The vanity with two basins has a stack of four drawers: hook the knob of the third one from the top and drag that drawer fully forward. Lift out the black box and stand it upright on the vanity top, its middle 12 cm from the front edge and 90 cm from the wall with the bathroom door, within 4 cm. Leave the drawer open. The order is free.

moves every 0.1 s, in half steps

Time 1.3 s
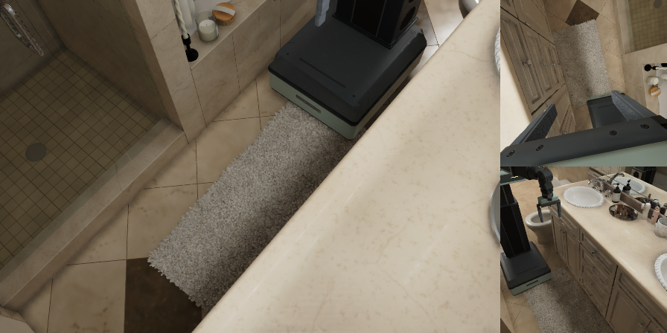C564 R513698442500600500425500566110e523631464

hold
R498500485497500501500
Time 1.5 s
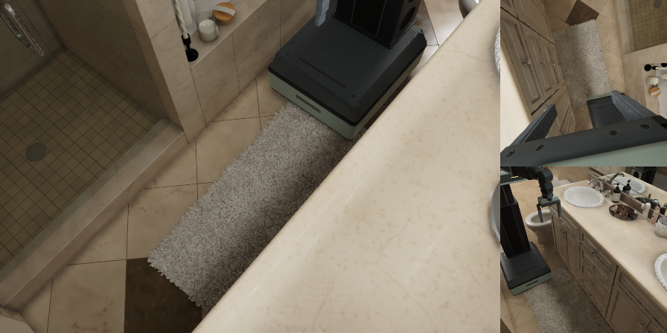C564 R513698441500600500425500566110e523631464

R497500461493500502500
R494498433489500503500
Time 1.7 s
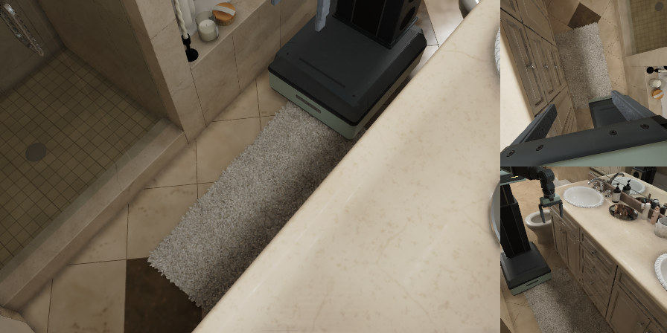C564 R513698438499600498425500566110e523631462

R489498407484502505500
R488496391481502507500
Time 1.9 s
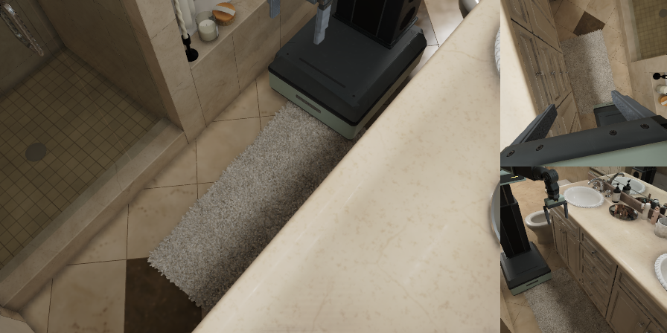C564 R511697426497600492425503566110e523631456

R490494386479502506500
R490492386479500506500
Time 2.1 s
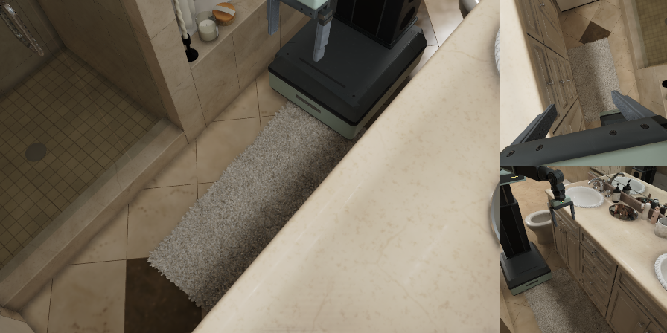C564 R510697414495599485425506566110e523631449

R487490387479500508500
R487488387479502508500
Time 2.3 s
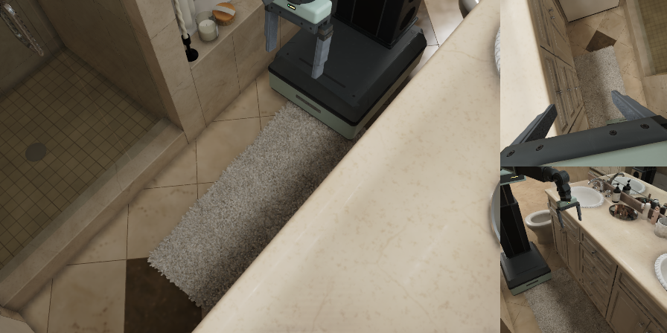C564 R509696402492597478425509566110e523631442

R490486386479502508500
R489486400481500507500
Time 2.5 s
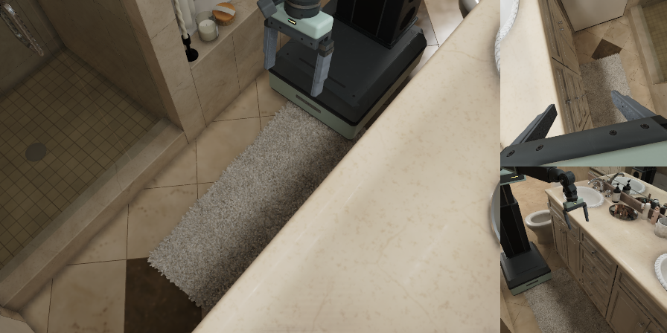C564 R508695390489595472425511566110e523631434

R490488424484500503500
R493490454489500503500
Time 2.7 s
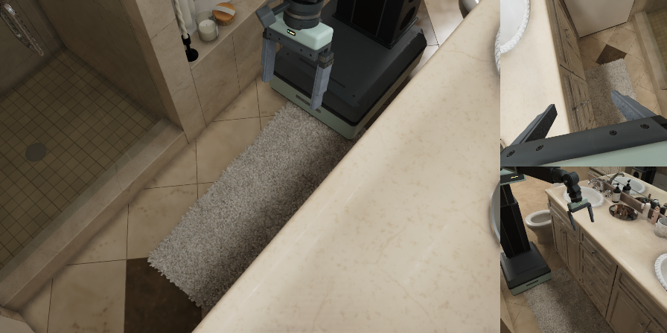C564 R507694383488594467425513565110e523631429

R498494480
hold
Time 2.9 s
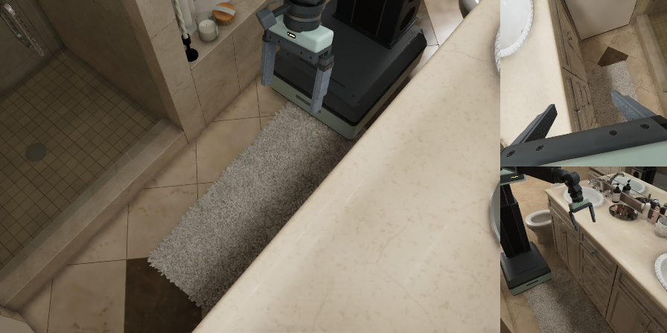C564 R507693382488593466425514565110e523631428

hold
hold
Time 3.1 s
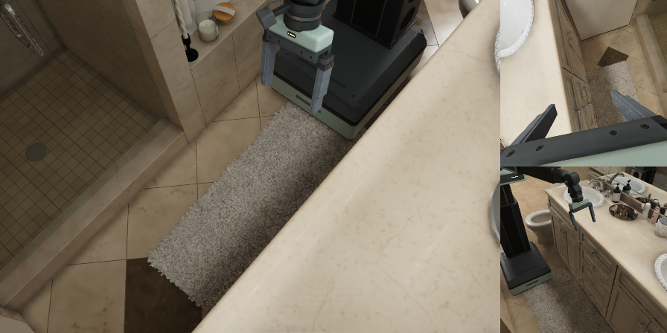C564 R507693382488593466425514565110e523631428

R500500500
R500506500e500506500
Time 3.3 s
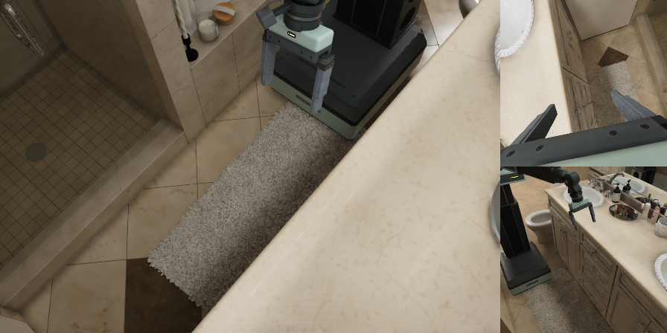C564 R507693382488593466425514565110e523631428

R500514500e500514500
R500522500e500522500
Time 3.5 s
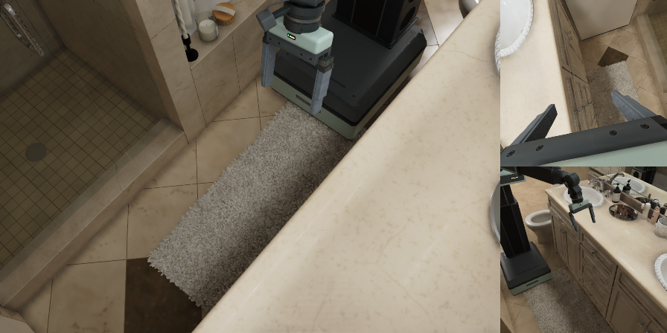C564 R507695382488593466425514565110e523632428

R500526500e500528500
R500532500e500534500
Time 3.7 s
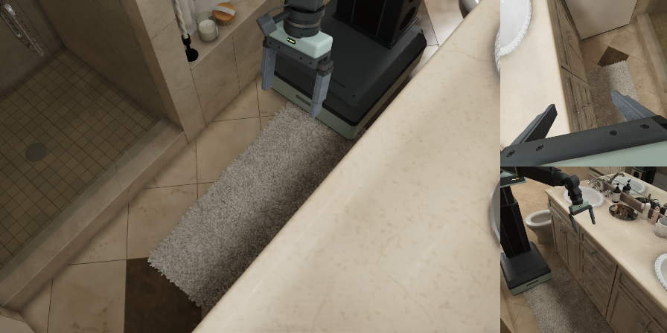C564 R507698382488593466425514565110e523635428

R500540500e500538500
R500546500e501544498
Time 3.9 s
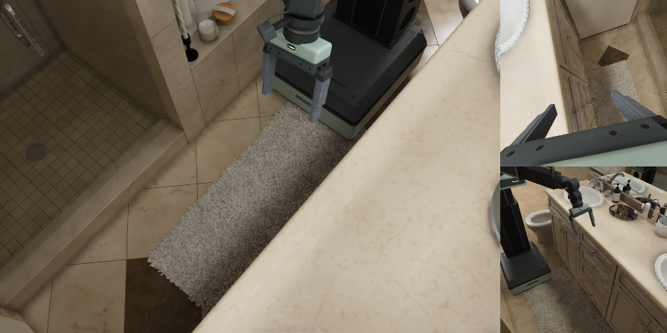C564 R507703382488593466425514565110e523639428

R500552500e499546496
R502558501e498546493
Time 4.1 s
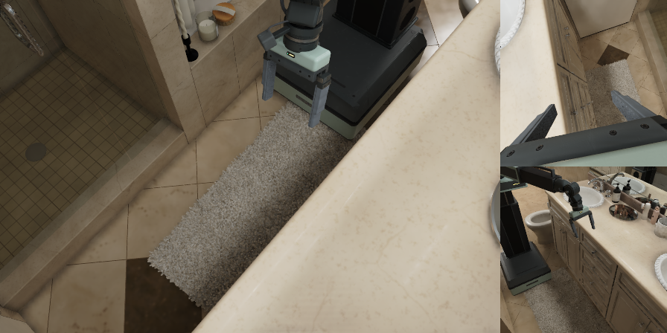C564 R507708382488593466425513565110e523644428

R502558501e498546493
R500556500e499546496
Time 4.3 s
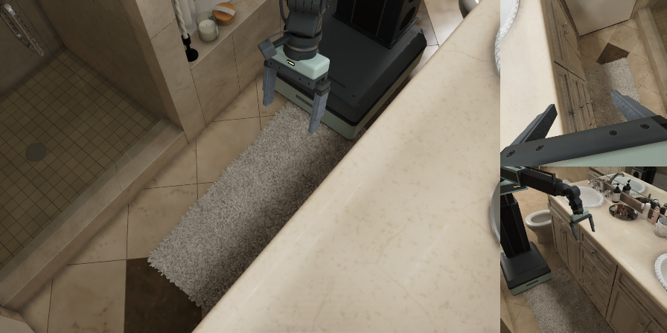C564 R507712382488594467425513565110e523649427

R500554500e500546500
R500554500e498546499
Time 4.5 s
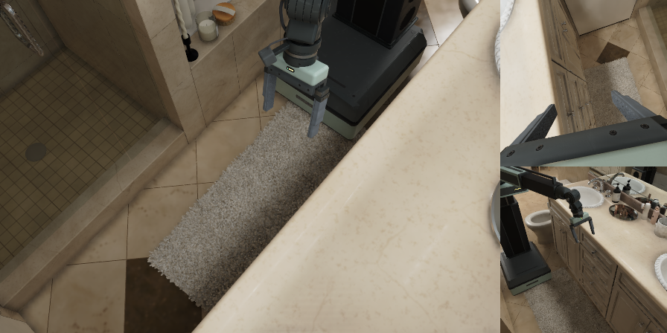C564 R507718382488594467425513565110e523654427

R500554500e500546500
R500556500e499546497
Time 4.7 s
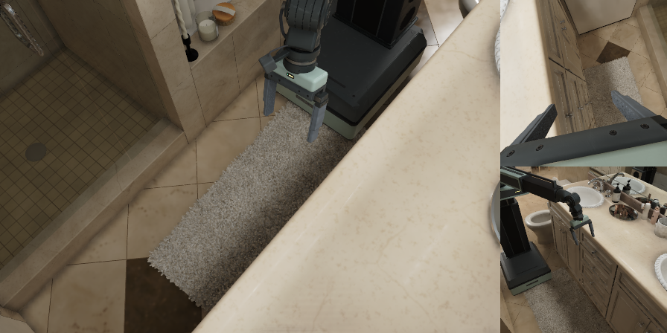C564 R507723382488594467425513565110e523659427

R500556500e499546497
R500556500e499546497
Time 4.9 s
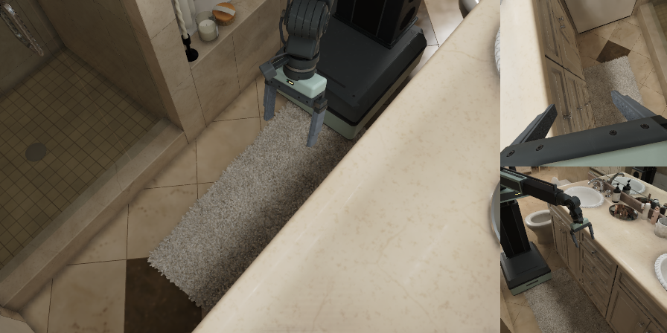C564 R507728382488594467425513565110e523664427

R500556500e498546499
R500554500e499546502
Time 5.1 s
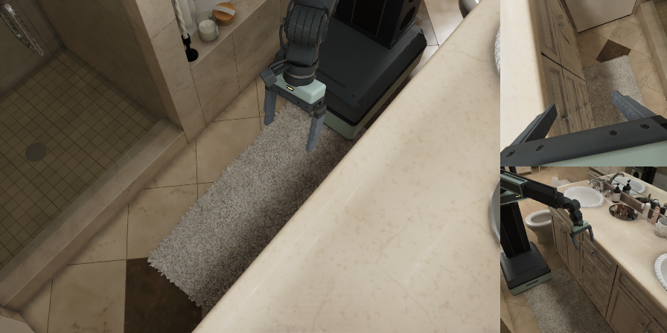C564 R507733382488594467425513565110e523669427

R500554500e499546502
R499554502e500546500
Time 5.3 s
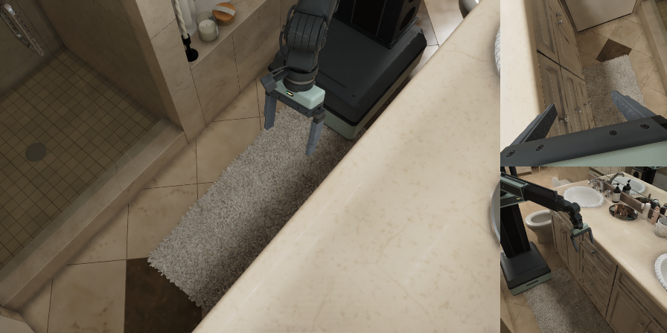C564 R507737382488594467425513565110e523674427

R500556500e498546499
R500556500e499546497
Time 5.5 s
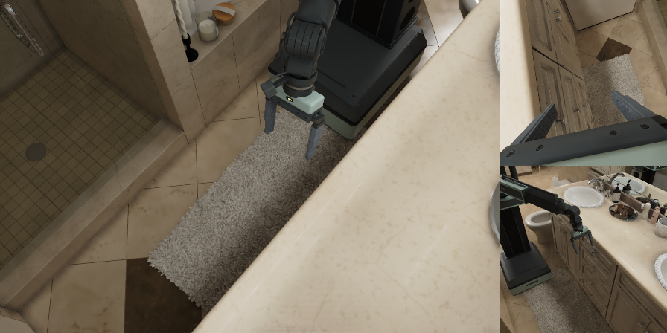C564 R507743382488594467425513565110e523679427

R500554500e500546500
R500554500e500546500
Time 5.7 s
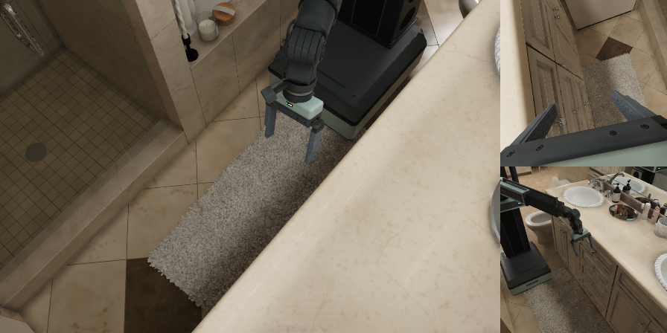C564 R507747382488594467425513565110e523684427

R500554500e500546500
R500556500e500546500
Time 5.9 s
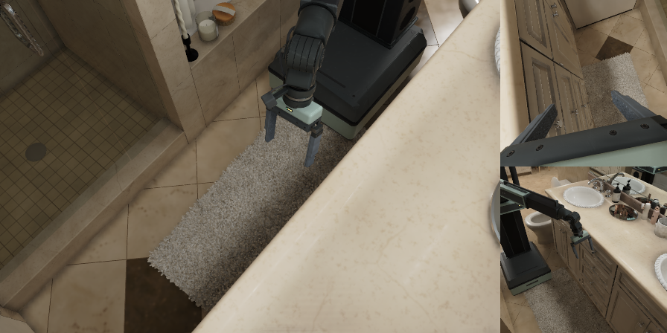C564 R507753382488594467425513565110e523689427

R502554501e500546500
R500554500e500546500
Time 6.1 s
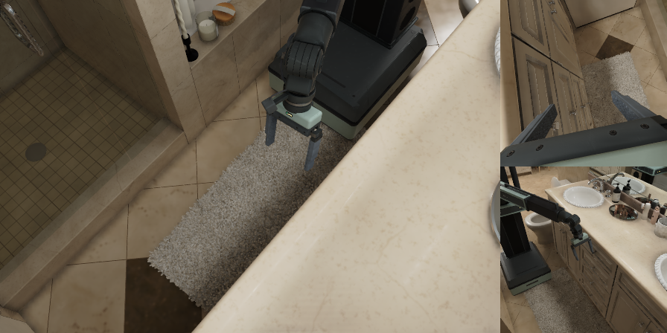C564 R507758382488594467425513565110e523694427

R500554500e500546500
R500556500e499546497
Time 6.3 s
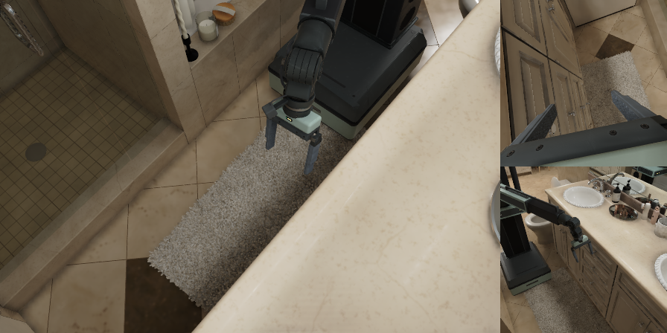C564 R507763382488594467425513565110e523699427

R500554500e500546500
R500554500e500546500
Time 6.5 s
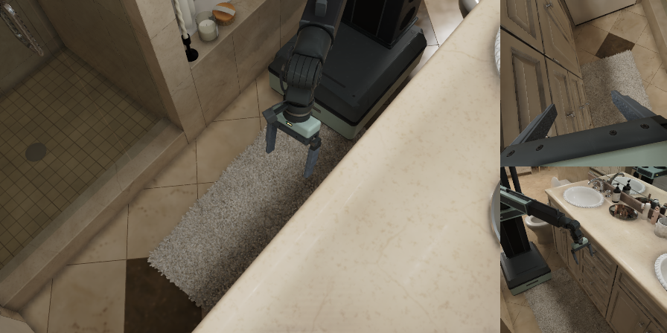C564 R507768382488594467425513565110e523704427

R499554502e500546500
R500556500e498546499
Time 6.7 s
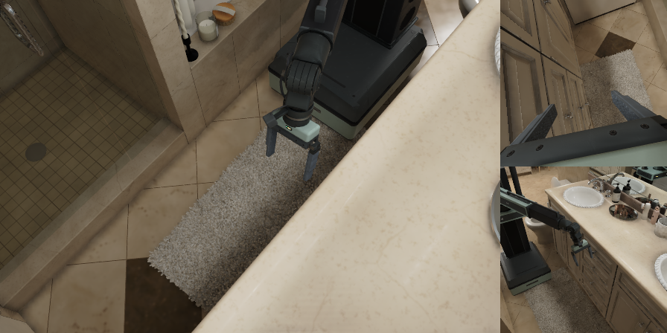C564 R507773382488594467425513565110e523709427

R500556500e499546497
R500554500e500546500
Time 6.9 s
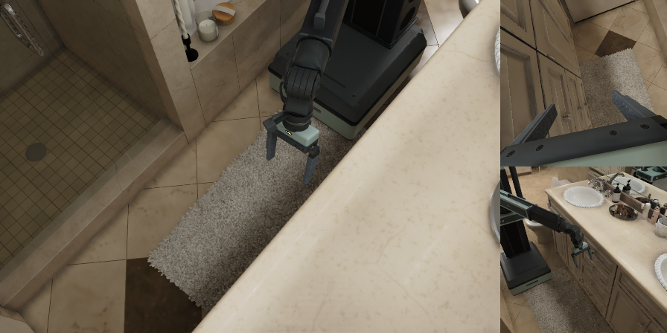C564 R507778382488594467425513565110e523714427

R500554500e500546500
R500554500e500546500
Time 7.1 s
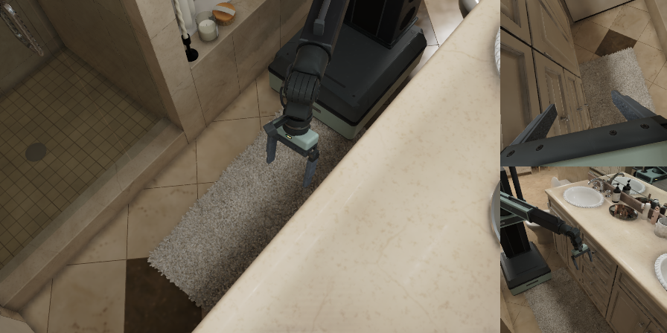C564 R507782382488594467425513565110e523719427

R500550500e501546503
R500544500e502546507
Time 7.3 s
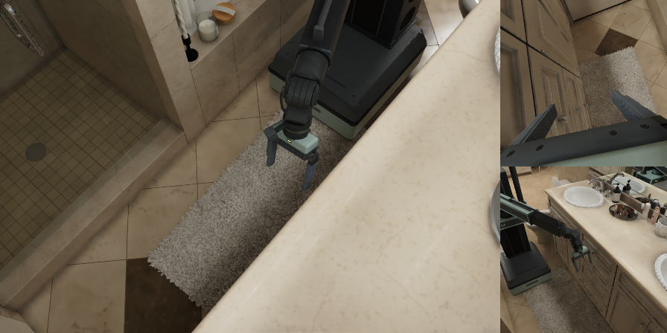C564 R507788382488593467425513565110e523724427

R500536500e502540507
R500526500e501528504
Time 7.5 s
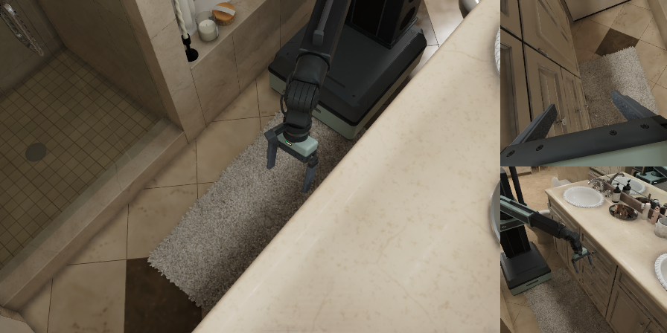C564 R507791382488593466425514565110e523728428

R500516500e499516502
R500508500e499508502
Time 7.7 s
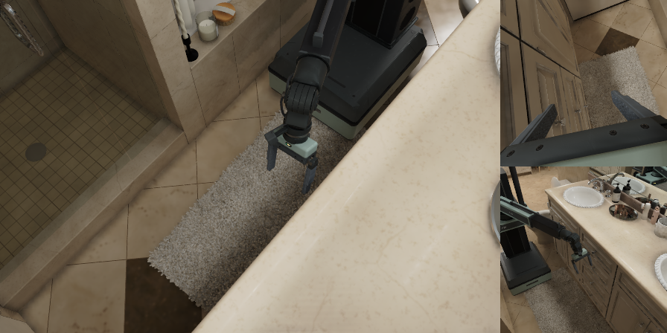C564 R507793382488593466425514565110e523730428

hold
hold
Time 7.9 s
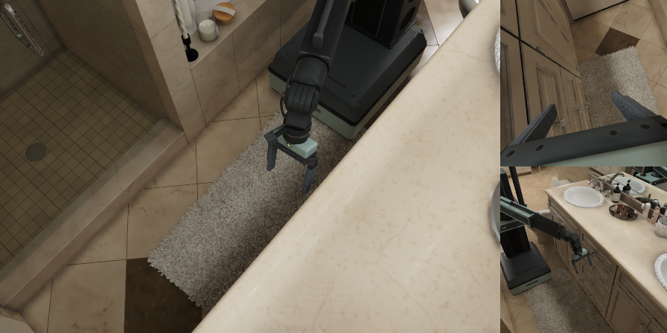C564 R507793382488593466425514565110e523731428

R500500500
R500506500e499506502
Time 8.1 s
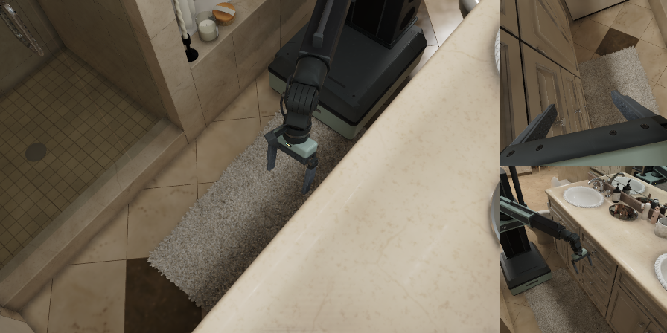C564 R507793382488593466425514565110e523731428

R502514501e501514503
R500522500e501522503
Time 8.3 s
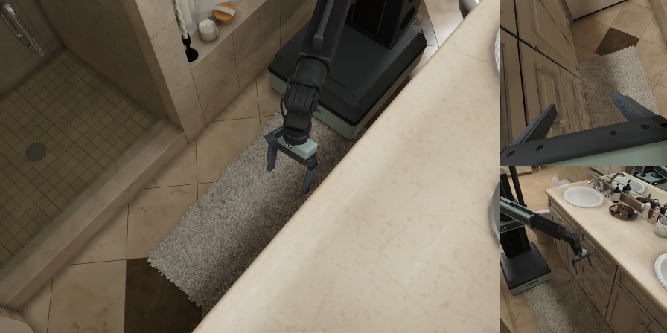C564 R507794382488593466425514565110e523732428

R500528500e499528502
R500536500e499536502
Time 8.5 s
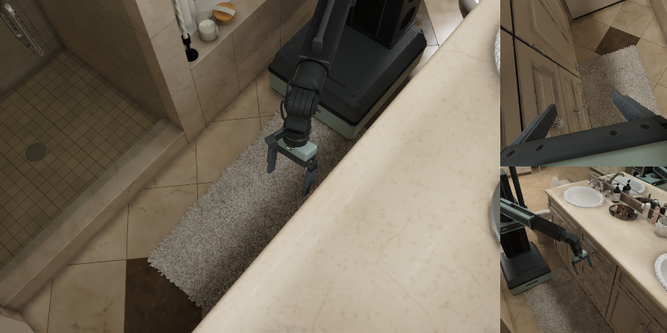C564 R507798382488593466425514565110e523735428

R500544500e500542500
R500550500e499546497
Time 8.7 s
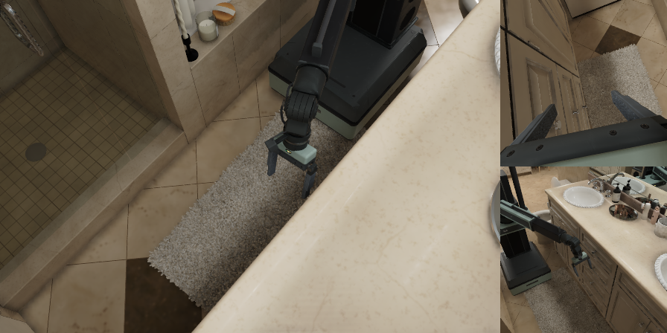C564 R507803382488593466425514565110e523739428

R500556500e498546493
R500556500e498546493
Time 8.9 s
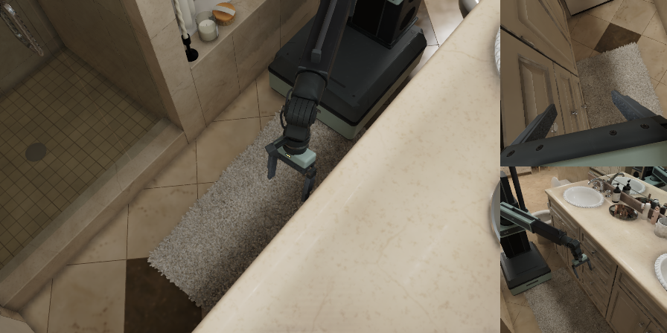C564 R507808382488594467425513565110e523744428

R500556500e499546497
R499556502e499544497
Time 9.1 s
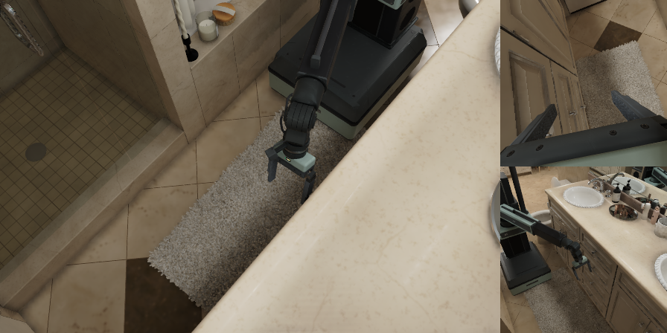C564 R507813382488594467425513565110e523749427

R500554500e500546500
R500556500e501546498
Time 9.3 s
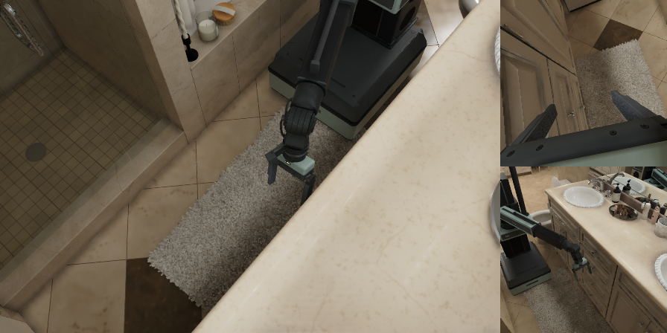C564 R507818382488594467425513565110e523754427

R502556501e501546498
R500556500e500546500
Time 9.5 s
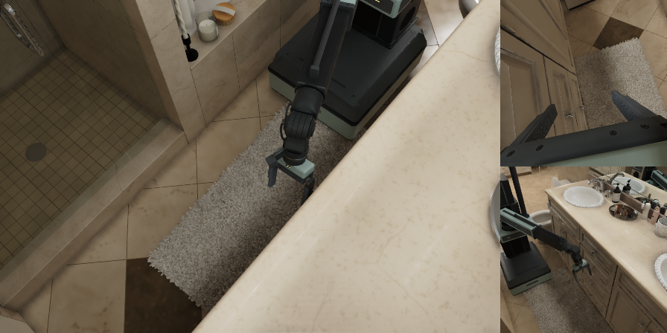C564 R507823382488594467425513565110e523759427

R500556500e500546500
R500556500e498546499
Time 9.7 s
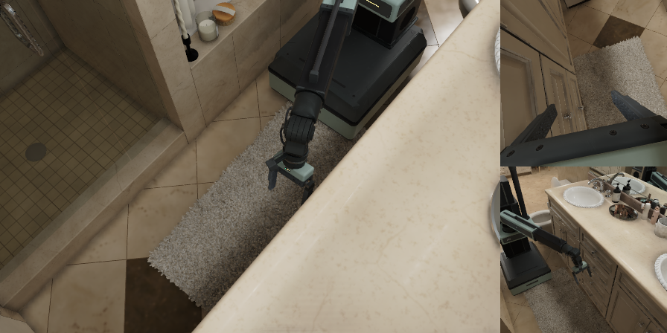C564 R507828382488594467425513565110e523764427

R500556500e500546500
R500556500e500546500
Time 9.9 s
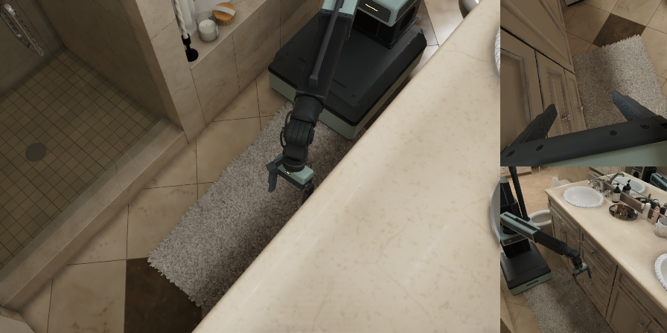C564 R507833382488594467425513565110e523769427

R500554500e499546502
R500554500e499546502
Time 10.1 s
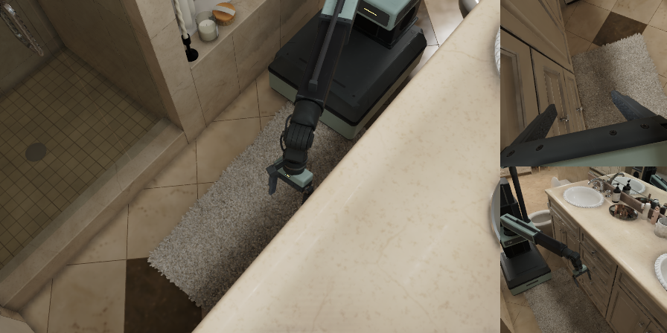C564 R507838382488594467425513565110e523774427

R500554500e500546500
R500554500e500546500
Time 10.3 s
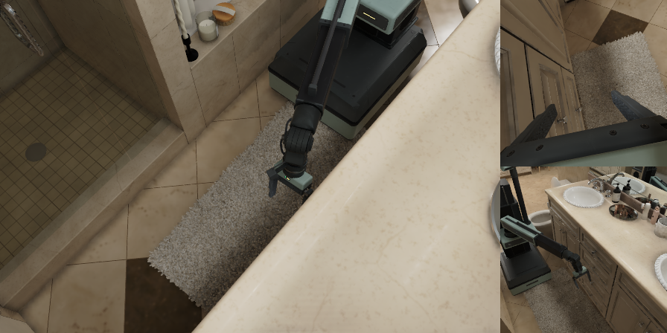C564 R507842382488594467425513565110e523779427

R500556500e499546497
R500556500e500546500
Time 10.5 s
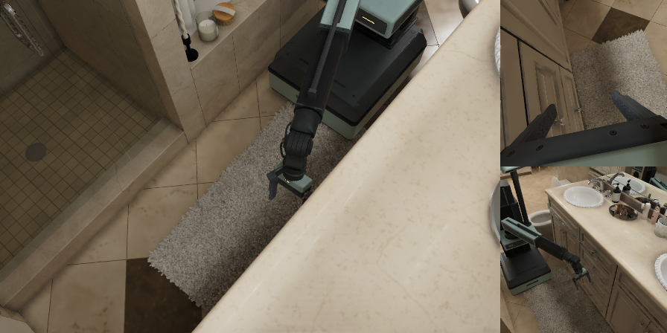C564 R507848382488594467425513565110e523784427

R500554500e500546500
R499554502e500546500
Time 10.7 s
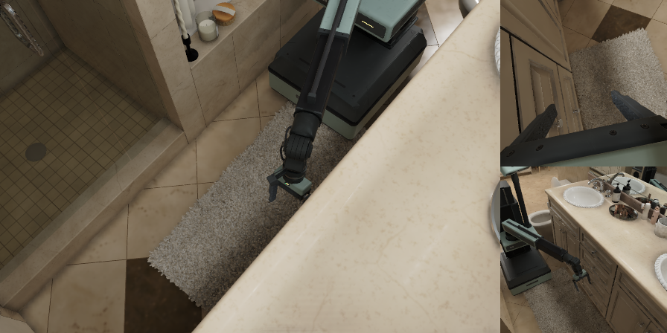C564 R507853382488594467425513565110e523789427

R500554500e500546500
R500556500e499546497
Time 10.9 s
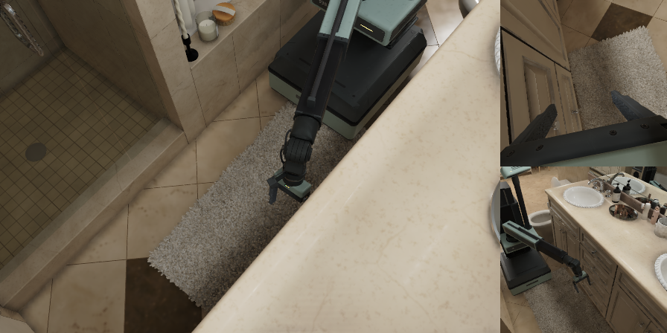C564 R507858382488594467425513565110e523794427

R500554500e500546500
R500554500e500546500
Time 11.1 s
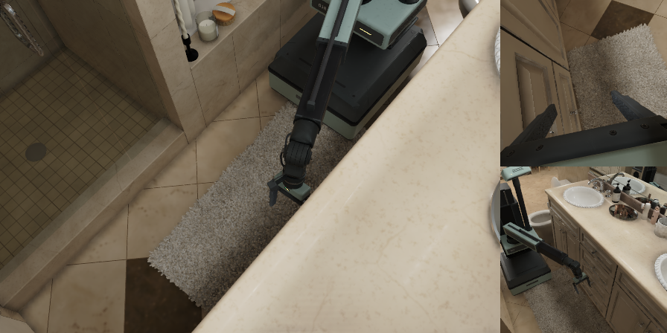C564 R507862382488594467425513565110e523799427

R500554500e500546500
R500552500e500546500
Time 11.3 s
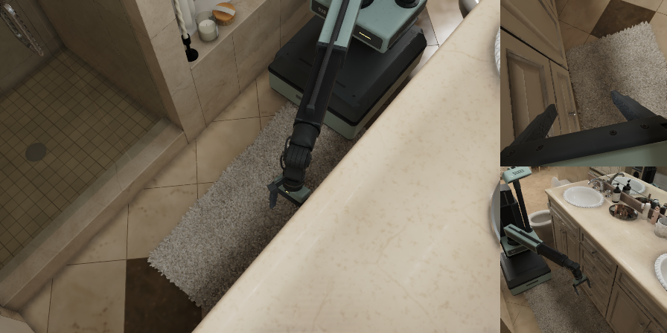C564 R507868382488594467425513565110e523804427

R500548500e501546504
R500540500e502544507
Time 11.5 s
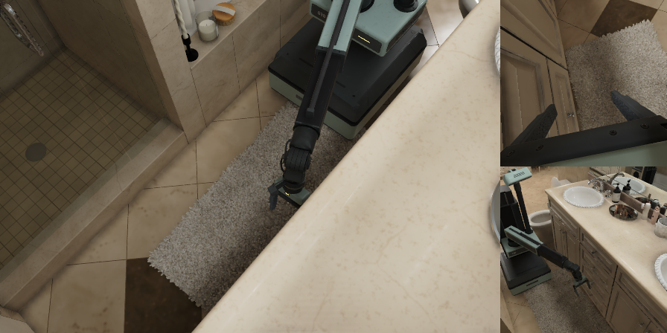C564 R507873382488593466425514565110e523809428

R500530500e503532505
R500518500e501520503
